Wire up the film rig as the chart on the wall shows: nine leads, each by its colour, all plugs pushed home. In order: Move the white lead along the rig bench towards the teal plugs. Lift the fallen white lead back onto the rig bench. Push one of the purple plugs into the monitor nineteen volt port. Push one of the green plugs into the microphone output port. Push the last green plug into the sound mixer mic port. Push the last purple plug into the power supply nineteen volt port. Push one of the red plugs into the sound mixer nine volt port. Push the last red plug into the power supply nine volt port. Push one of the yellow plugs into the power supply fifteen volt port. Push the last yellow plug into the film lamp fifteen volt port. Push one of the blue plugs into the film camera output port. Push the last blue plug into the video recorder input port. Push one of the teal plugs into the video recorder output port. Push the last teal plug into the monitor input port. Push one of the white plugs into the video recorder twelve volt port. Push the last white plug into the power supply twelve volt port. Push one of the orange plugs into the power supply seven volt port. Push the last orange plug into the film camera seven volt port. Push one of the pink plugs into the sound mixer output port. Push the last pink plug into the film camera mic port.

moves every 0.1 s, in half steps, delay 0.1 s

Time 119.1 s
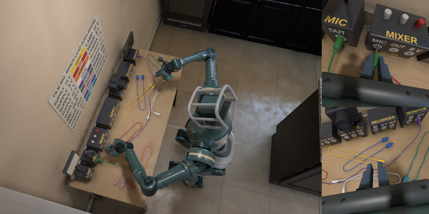C563 R500864501442580515525500597012e593842529 L419903377432571518525500597013e492837306

hold
hold
L493500502
L486500504
L481500506
L479500506
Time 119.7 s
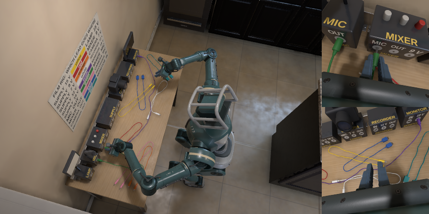C563 R500864501442580515525500597012e593842529 L418903377432571518525500597013e492837307

L479498506
L475500506501502504500
L472500508
L475498506503500505500e493498516
L479498506e497496510
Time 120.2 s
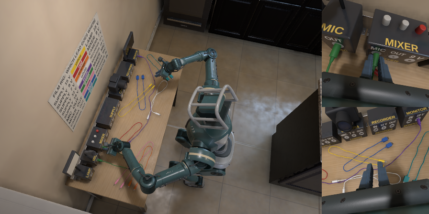C563 R500864501441580515525500597012e593842529 L415903378431571518526500597013e491838309

hold
hold
hold
L486498504
L491498503501500503500
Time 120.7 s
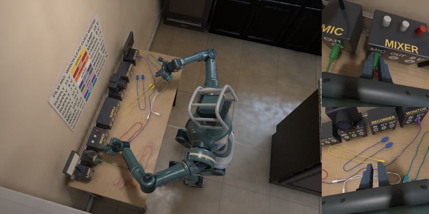C563 R500863501441580515525500597012e593842529 L414903378432571518526500597013e491837310

L497500501
L503500499500502500500
hold
L502500501500500500500
hold
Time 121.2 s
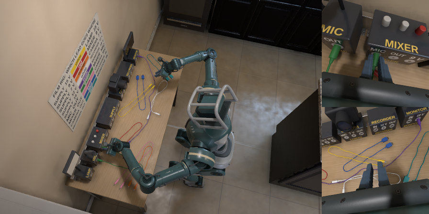C563 R500864501442580515525500597012e593842529 L414903378432571519526500597013e491837309

hold
L503500499500500500514
hold
hold
hold
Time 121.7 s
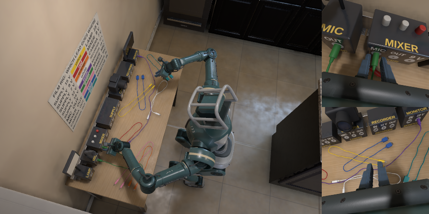C563 R500864501442580515525500597012e593842529 L415903378432571518526500597024e491837309

R499502496500498500540 L503498499
R491508476500494500540 L518482495
R480514451499486502540 L535464488
R471520427501480503540e456492498 L552448477501500498500
R465526413501476503500e444492498 L564440466499500497500
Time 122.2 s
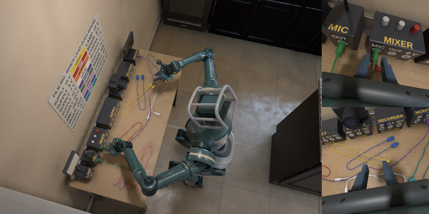C563 R498865496441579512520500598033e590842529 L419899377432571518526500597027e493836306

R461526405501472504500e436500496 L567436455497500495500
R462530403499472504500 L566440446498500493500
R462528403499472504500 L564444439498500493500
R463528402501472504500 L563448434498500493485
R462528403501472504500 L563450434498500493500e566496439
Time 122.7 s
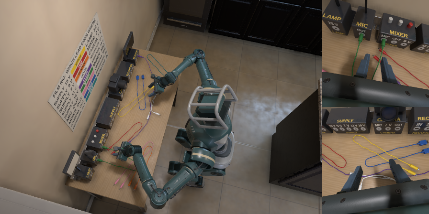C563 R487873469437577496493500600064e573843527 L437882363435574517526500597026e505830289

R462528403499472504500 L563448434497500491500
R462528403499472504500e426510469 L563448434497498491500
R465528402499472504500e426508463 L562450434497498491500
R464526404499472504500 L556454438498500493500
R464526404499472504500 L548460448498500493500
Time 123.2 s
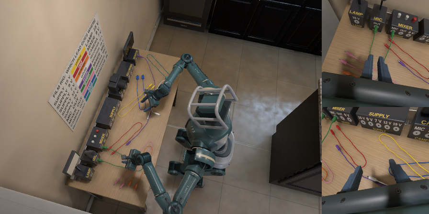C563 R477881443438575479468500595064e552846520 L454868346440578516525500597012e523832275

R464528404499472504500 L529476469
R464530404497472503500
R464528404497472503500e442516445
R466526405499472504500
R466526405499472504500
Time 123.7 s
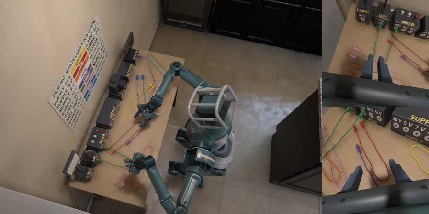C563 R468888417443573462445500584064e535851506 L459864341442580515525500597012e530836271

R467528407497474503500 L500500500
R470524417497476503500
R476520433497480503500 L500498500
R485510462
R495504488
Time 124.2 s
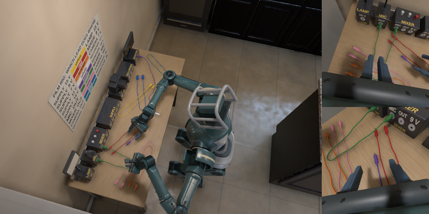C563 R460894396451571450429500570064e524856491 L459864341442580515525500597012e529836271

R500500500500500500500
hold
hold
R492514493500500500460e496500492
R482532484500498500460
R476546475500498500460
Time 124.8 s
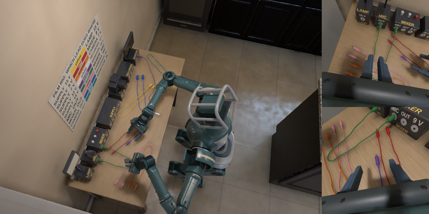C563 R460895395451571449428500570064e523856489 L459864341442580515525500597012e529836271

R476552475
R480548479
R484542484
R490536491
R496526494
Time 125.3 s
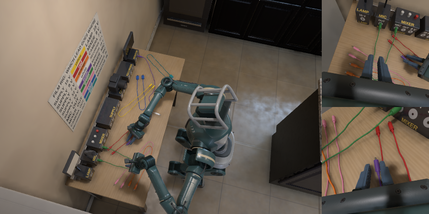C563 R454908389451571449428500569022e520863481 L459864341442580515525500597012e530836271

R498516499500498500500
hold
hold
hold
R498508499501500496478
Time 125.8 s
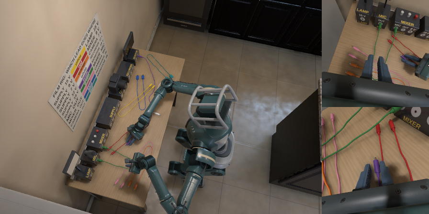C563 R454910388451570448427499568022e520864480 L459864341442580515525500597012e530836271

R499502497
R499502497
R503502497499500497500
hold
hold
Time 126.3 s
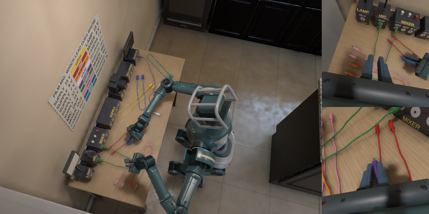C563 R453909388451571449427499569011e520864480 L459864341442580515525500597012e530836271

hold
hold
R502474501
R501442503500502500500
R500414519500510500500e496448518
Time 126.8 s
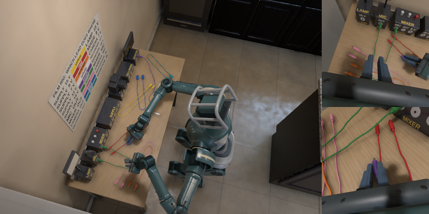C563 R453909388451571449427500569011e520863480 L459864341442580515525500597012e530836271

R500408540500520500500
R497420560500528500500
R497444575500534500500
R497464581500538500500
R498476583500540500500
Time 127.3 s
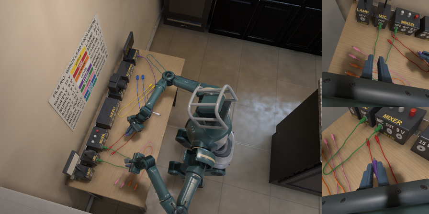C563 R453888400442571459442500582011e522852488 L459864341442580515525500597012e530836271

R499486582500540500500
R499494582500540500500
R499502582500538500500
R501508582500538500500e522498530
R500516584500540500500e519498525
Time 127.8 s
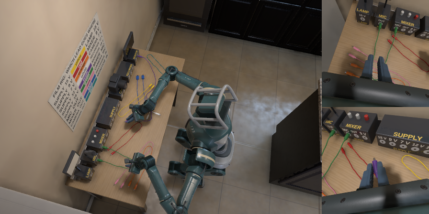C563 R452884422431571482475500597011e527851497 L459864341442580515525500597012e530836271

R501522582500540500500
R501530582500538500500
R498538583500538500500
R482550580500536500500
R468558574501530498500
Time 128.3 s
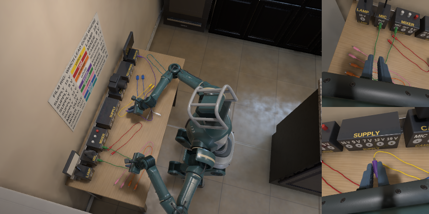C563 R452891444429570507510500599011e532853503 L459864341442580515525500597012e530836271

R458554552501518498500
R459540529500508500500
R474522510
hold
hold
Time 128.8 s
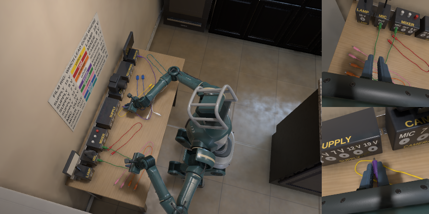C563 R443903456432571518526500597011e532859501 L459864341442580515525500597012e530836271

hold
hold
R493494502500502500500
R485488506500504500500
R482490505
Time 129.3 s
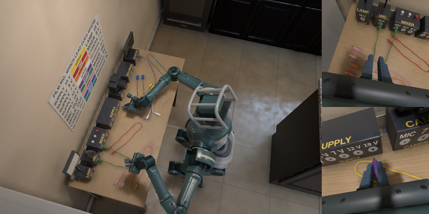C563 R443902456432571518526500597011e531859501 L459864341442580515525500597012e530836271

R482494505500502500500
R484498505
R485498506
R486500504
R484500503
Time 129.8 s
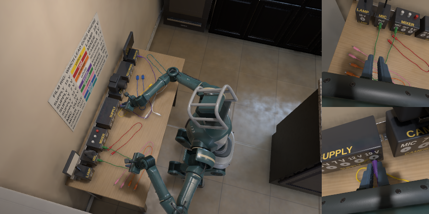C563 R438901457432571519528500596011e530858499 L459864341442580515525500597012e529836271

R486498504501500503500
R493498502
hold
hold
R489498503
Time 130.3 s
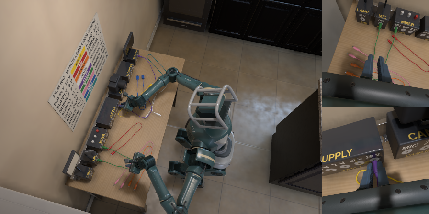C563 R437901458433571520528500596011e529858498 L459864341442580515525500597012e530836271

R484498505501500504500
R479498506
R475498506502500507500e496496494
Re497494497
hold
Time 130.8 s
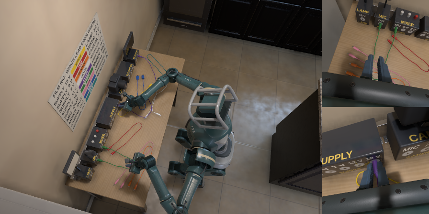C563 R436901458432571520528499596011e528858497 L459863341441580515525500597012e530836271

hold
hold
R486496504
R491498501499498504500
R496500499499498502500
R501500498
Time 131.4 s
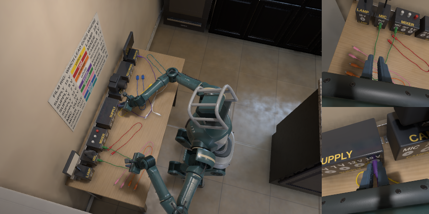C563 R436901458432571520528499596011e528857497 L459864341442580515525500597012e529836271

R501500496499500502500
hold
R501500496
hold
R503500497500498500514
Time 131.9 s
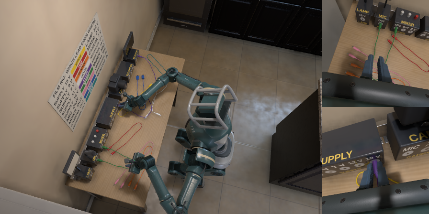C563 R436901458432570520528500596011e529857498 L459864341442580515525500597012e529836271

hold
hold
hold
R503498499
R517482493499502497500
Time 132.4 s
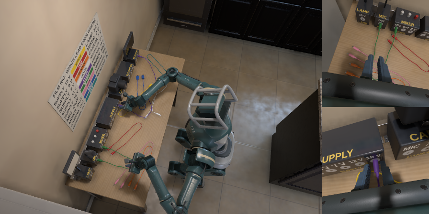C563 R436901458432570519527500596025e529857498 L459864341442580515525500597012e530836271

R535464484
R547456460500508500500
R549462434500518500500
R535480412500526500500
R518498405500530500540
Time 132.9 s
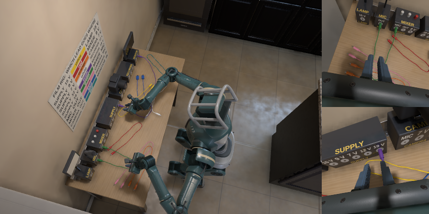C563 R446893447434571525536500593025e527854497 L459864341442580515525500597012e529836271

R509512408500528500500
R505514420500524500500e461496407
R503510453500516500500e477488442
R501502484
hold
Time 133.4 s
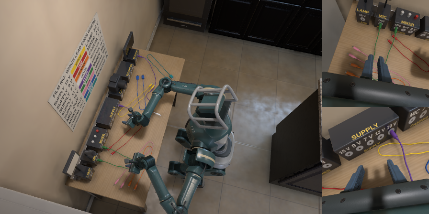C563 R448895429440571538554500584060e516854474 L459864341442580515525500597012e530835271

hold
hold
hold
B496500500
B484499500
B468499500
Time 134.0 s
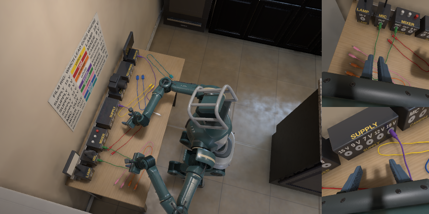C563 R449895429441571538554500584065e517854474 L459864341442580515525500597012e530836271

B454498499
B446498499
B446498499
B453499499
B465499500
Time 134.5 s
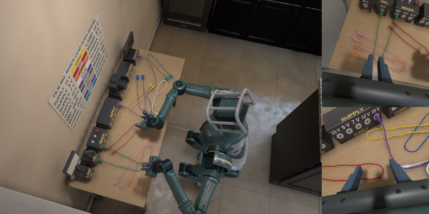C563 R474894424440571538554500584065e539854470 L484864336442580515525500597012e552836266

B481499500
hold
hold
R498502499
hold
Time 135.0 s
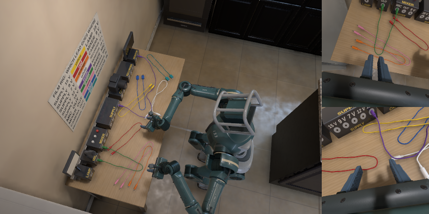C563 R480895422441571538554500584065e549854468 L491864335442580515525500597012e562836264

hold
hold
R492514506500508500460
R484528511500516500460
R478544516500520500460e492504472
R475548517500522500462e492498468
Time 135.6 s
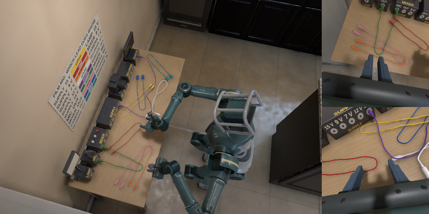C563 R479897423443571541559500581055e548855465 L491864335442580515525500597012e561836264

R475548517500520500500e495512469
R480546515500514500500
R489538509500508500500
R494528504
R497514501
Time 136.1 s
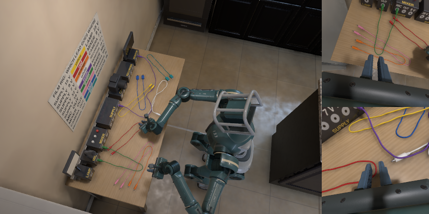C563 R473910427450571550570500571017e547859458 L491864335442580515525500597012e561836264

hold
hold
R499506502
R499502502500500500482
R497500501
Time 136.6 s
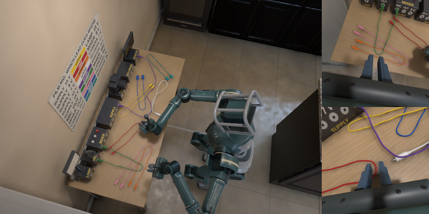C563 R473910427450571550571500571016e547859458 L491864335442580515525500597012e561836264

hold
hold
R504500501
R521500500
R540500498
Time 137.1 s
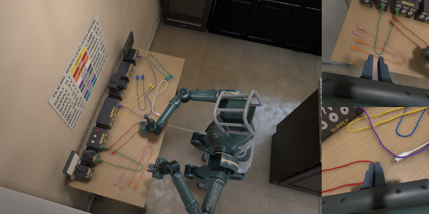C563 R474910427450570550570500571002e547859458 L491864335442580515525500597012e561836264

R555500499e508496534
R561500499e506480533
R564498498e503472528
R564498498e503470524
R563500500e503472522
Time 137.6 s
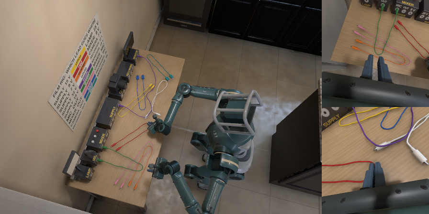C563 R489910427449570550570500571002e548856465 L491864335442580515525500597012e561836264

R562500497e503468518
R558500498e502474513
R547500498500500500518e501476509
R528500499
hold
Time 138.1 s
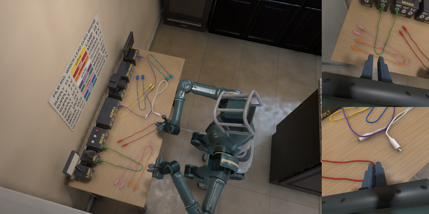C563 R503910427449570550570500571009e549849469 L491864335442580515525500597012e561836264

hold
R500498500
R503478497
R509456490e499462497 Le500500500
R519442479e496438486
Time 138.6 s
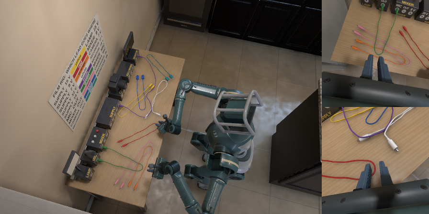C563 R504907426449570550570500571020e549848469 L491864335442580515525500597012e561836264

R528440471500500500540e497420472
R528450471501500498540e499428470
R525462476501500498540e502444475
R515480486498500499533e502470488
hold
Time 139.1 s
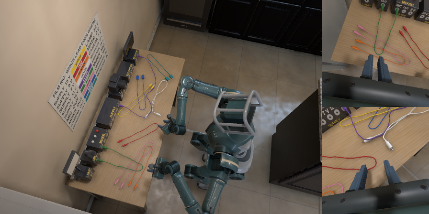C563 R510894420450571550570500571041e548831464 L491864335442580515525500597012e561836264

R500500500
hold
hold
hold
R505490523500496500500 L494514500501490503540
R513480551499490497500 L487528500501480504540
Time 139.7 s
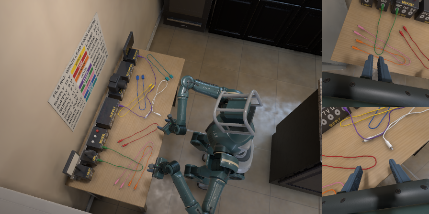C563 R511893420449571549570500572065e549830463 L491864334441580515524500597012e561836264

R522470574497486497500 L482542503501470504540
R526466588497482497500 L478548503500464506540
R527462593497482495500 L476554503500462506500
R528462595497482495500e590476611 L479554501500462506500
R528462595497482495500e604480606 L479554501499462508500
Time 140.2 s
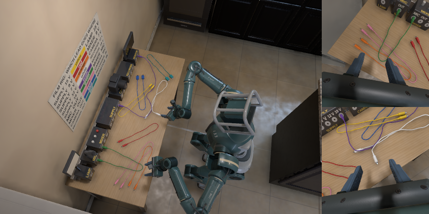C563 R516886439446573541560500580065e561823487 L486875335436577499499500600051e554833268

R528462595499480496500e616492601 L479552501499462508500
R528462595499480496500e626506592 L479552501500462506500
R528464595497482495460e633518581 L481552500500462506500
R529464598497482495460e637528564 L483548501498464506500
R529462598499482496460 L485542501498470506500
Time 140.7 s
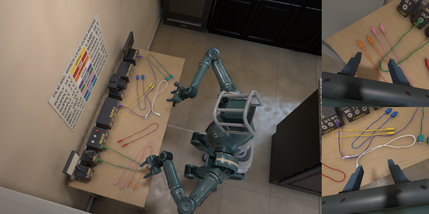C563 R524875466442577527543500590055e592823513 L480890335436572473461500592064e540831279

R530462596499482496462 L491524501499482504500
R528462593499482496500
R526466586499482496500 L500500500
R522472574499484496500
R513484544
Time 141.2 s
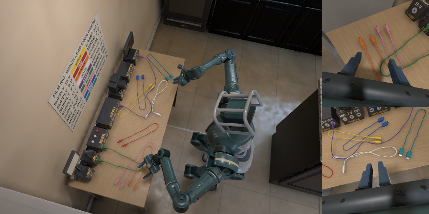C563 R532865490441579516528501596012e624835522 L479895335438571466451500587064e534833286

R505494516
hold
hold
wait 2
R498500499
hold
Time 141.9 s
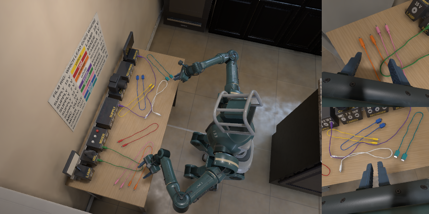C563 R533864494442580515526500597012e629837522 L479895335438571466452500588064e534833286

R498500499
hold
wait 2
B502499500
B505495500
B509490500
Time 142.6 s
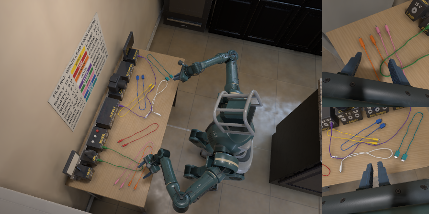C563 R532864494441580515526500597012e628837522 L478895336438571466452500588064e534833286

B514484500
B518479500
B522474500
B526470500
B529467500
